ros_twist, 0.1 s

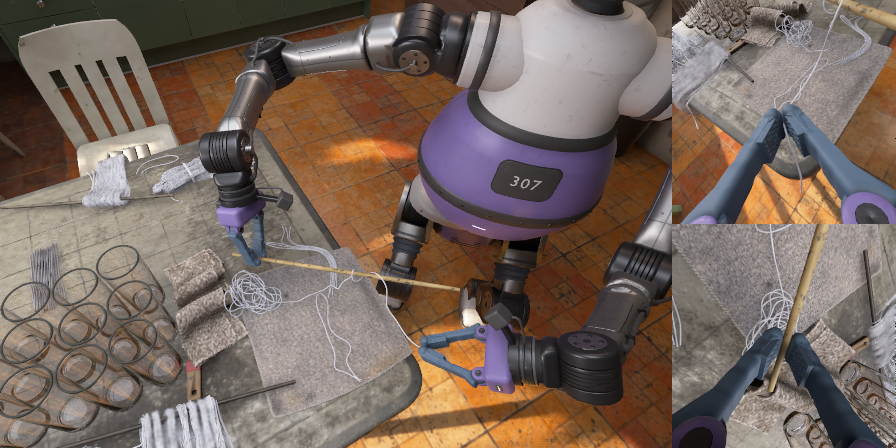R 425 -470 111, 35 25 -90, 94 -13 33, 5. L 523 -130 142, -3 -87 -48, -100 3 -1, 0. Camera 757 -228 725, -59 -15 -80, -27 96 2

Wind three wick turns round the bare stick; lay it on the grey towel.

right_twist: {linear: {x: 0.000, y: 0.000, z: 0.000}, angular: {x: 0.00, y: 0.00, z: 0.00}}
right_gripper: {position: 0.000}
left_twist: {linear: {x: 0.000, y: 0.000, z: 0.000}, angular: {x: 0.00, y: 0.00, z: 0.00}}
left_gripper: {position: 0.000}
